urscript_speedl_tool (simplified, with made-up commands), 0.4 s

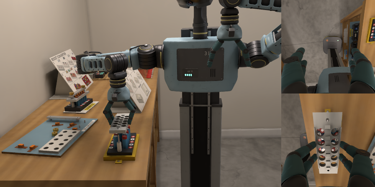R -98 407 1070, 0 100 0, -100 0 9, 53, tips 19 -35 131, 19 34 131, -19 34 131, -19 -35 131. L 302 203 1051, 0 100 0, -98 0 20, 112, tips 19 66 131, 19 -66 131, -19 -66 131, -19 66 131. Base. Camera 1390, -1 28 96, 100 5 0

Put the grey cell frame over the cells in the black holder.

right: speedl(in_tool([-0.001, 0.000, 0.069, 0.00, 0.00, 0.00]), a=5)
right: rq_move(168)
right: set_thumb([0.000, 0.000, 0.000])
right: set_index([0.000, 0.000, 0.000])
right: set_middle([0.000, 0.000, 0.000])
right: set_ring([0.000, 0.000, 0.000])
left: speedl(in_tool([0.000, 0.000, 0.000, 0.00, 0.00, 0.00]), a=5)
left: rq_move(0)
left: set_thumb([0.000, 0.000, 0.000])
left: set_index([0.000, 0.000, 0.000])
left: set_middle([0.000, 0.000, 0.000])
left: set_ring([0.000, 0.000, 0.000])
set_base([0.000, 0.000, 0.000])
